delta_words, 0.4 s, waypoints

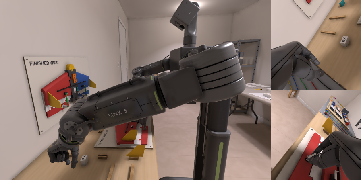R 43 378 698, 2 100 -6, -13 -6 -99, 0, tips 12 32 105, 13 46 106, 6 37 55, -9 34 50, -18 33 45. L -209 306 346, 0 100 0, 87 0 -49, 6, tips 13 -26 105, 13 -52 105, 6 -37 62, -8 -34 55, -18 -32 50. Base. Camera 426, -1 23 97, 100 3 0

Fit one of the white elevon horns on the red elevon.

R right 1 down 12 tipnear 2 cw 2t501508498i501491497m500500500r500500500l500500500 L right 0 tipaway 0 open 1t499500500i500499500m500500500r500500500l501500499 B500500500
